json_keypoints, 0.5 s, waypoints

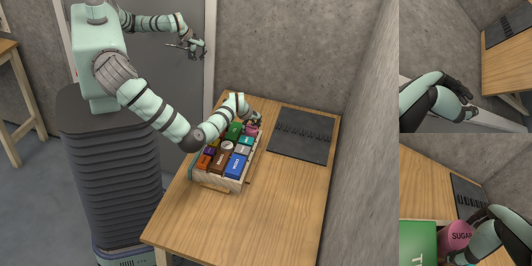R 540 -141 84, -1 1 -100, 99 16 -1, 36, tips 13 6 105, 13 70 105, 5 38 53. L 409 238 219, 0 0 -100, -100 0 0, 13, tips 13 -26 105, 18 -52 106, 3 -52 105. Base. Camera 24 -1218 1136, 19 71 -68, 97 -25 1
{"right": {"points": [541.7, -142.0, 203.5, 512.5, -145.3, 83.9, 567.3, -136.2, 83.2], "thumb": [12.8, 5.8, 104.5], "index": [12.9, 70.1, 105.3], "middle": [5.3, 37.6, 53.1]}, "left": {"points": [408.7, 237.3, 339.4, 392.0, 237.6, 219.4, 425.4, 237.6, 219.4], "thumb": [13.2, -26.0, 104.7], "index": [18.1, -52.0, 105.7], "middle": [3.1, -52.0, 105.1]}, "base": [0.0, 0.0, 0.000]}

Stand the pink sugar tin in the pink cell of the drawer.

{"right": {"points": [541.3, -142.1, 193.9, 519.9, -144.2, 74.2, 559.5, -137.6, 73.7], "thumb": [13.7, 20.5, 103.7], "index": [13.8, 56.3, 103.6], "middle": [5.3, 37.7, 53.0]}, "left": {"points": [408.7, 237.4, 339.4, 391.8, 237.7, 219.4, 425.4, 237.7, 219.3], "thumb": [13.2, -26.1, 104.7], "index": [18.0, -51.3, 105.7]}}
